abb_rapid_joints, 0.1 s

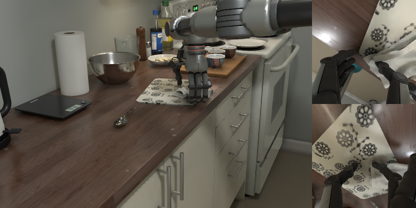R joints 68 19 -60 49 -116 85 44, 717 -159 26, 9 12 -99, -93 36 -4, 35, tips 0 -25 145, 23 103 129, 0 28 147, -23 102 130. L joints 83 -1 -101 46 -89 86 -15, 618 -5 30, -7 13 -99, 46 -88 -14, 49, tips 0 37 146, 23 -30 146, 0 -30 146, -23 -30 146. Torso joints 772. Base. Camera 225 1188 465, 39 -85 -35, -91 -41 -2
T_ROB_R: MoveAbsJ [67.6,18.6,-59.6,48.7,-116.4,84.6,44.5], vmax, fine, tool0;
T_ROB_R: g_MoveTo 35.3;
T_ROB_R: Set_thumb [0.0,-25.3,145.3];
T_ROB_R: Set_index [23.0,102.8,128.7];
T_ROB_R: Set_middle [0.0,27.7,147.2];
T_ROB_R: Set_ring [-23.0,101.9,129.9];
T_ROB_L: MoveAbsJ [83.5,-0.9,-100.8,45.9,-89.5,85.8,-14.8], vmax, fine, tool0;
T_ROB_L: g_MoveTo 49.2;
T_ROB_L: Set_thumb [0.0,37.3,145.7];
T_ROB_L: Set_index [23.0,-29.6,146.4];
T_ROB_L: Set_middle [0.0,-29.6,146.4];
T_ROB_L: Set_ring [-23.0,-30.2,146.4];
Set_torso [771.6];
Set_base [0.0,0.0,0.0];

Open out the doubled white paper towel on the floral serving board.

T_ROB_R: MoveAbsJ [67.4,18.7,-59.8,48.5,-116.8,84.3,44.2], vmax, fine, tool0;
T_ROB_R: g_MoveTo 20.3;
T_ROB_R: Set_thumb [0.0,-25.7,145.5];
T_ROB_R: Set_index [23.0,102.8,128.6];
T_ROB_R: Set_middle [0.0,21.7,147.2];
T_ROB_R: Set_ring [-23.0,102.6,129.5];
T_ROB_L: MoveAbsJ [83.3,-1.0,-101.0,45.3,-89.5,86.3,-15.1], vmax, fine, tool0;
T_ROB_L: g_MoveTo 31.6;
T_ROB_L: Set_thumb [0.0,22.3,142.6];
T_ROB_L: Set_index [23.0,-29.4,146.1];
T_ROB_L: Set_middle [0.0,-29.4,146.1];
T_ROB_L: Set_ring [-23.0,-30.3,146.3];
Set_base [0.0,0.2,0.0];
